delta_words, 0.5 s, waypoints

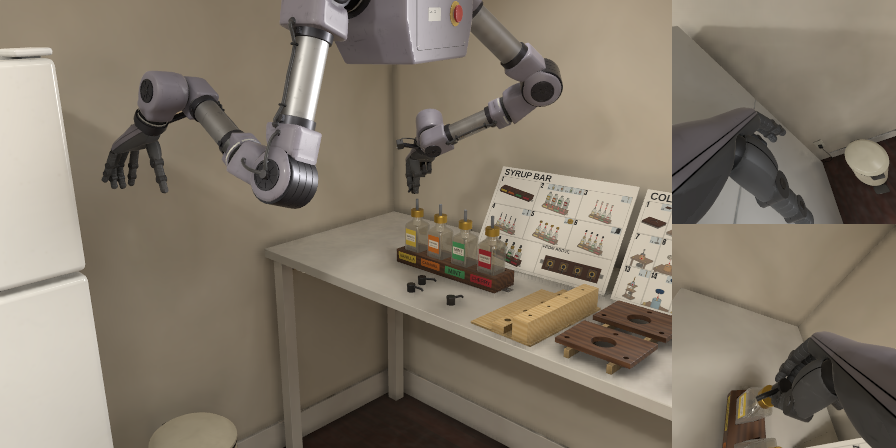R 213 467 1885, 0 100 0, -14 0 99, 12, tips 15 33 124, 22 60 125, 5 61 125, -12 42 56, -28 39 51. L -409 307 1347, 0 100 0, 82 0 -57, 96, tips 15 12 123, 26 -105 124, 5 -106 125, -16 -106 122, -40 -102 103. Base. Camera 703, -1 29 96, 100 4 0

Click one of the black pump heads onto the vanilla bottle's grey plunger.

R right 9 down 1 away 15 cw 12 tipright 1 close 12t505534484i499483493m500483491r500499500l500500500 L right 0t500500500 B500500500
